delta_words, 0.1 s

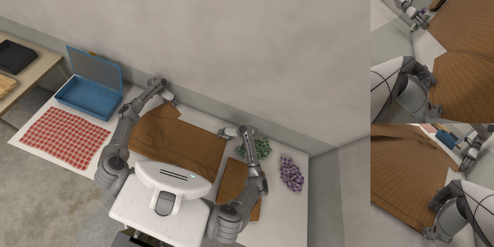R 447 1164 519, -3 100 2, -93 -4 36, 43, tips 14 21 134, 25 81 136, 6 80 136, -11 81 131. L 34 1163 791, 12 98 13, -93 7 37, 48, tips 13 -19 134, 25 -83 136, 7 -83 136, -11 -83 131. Base. Camera 1982, 12 87 47, 99 -14 0

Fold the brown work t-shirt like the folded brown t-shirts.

R down 3 near 1 tipaway 0t500500500i500500500m500499500r500500500 L down 3 tipaway 0 open 1t500500500i500500500m500500500r500500500 B500500500
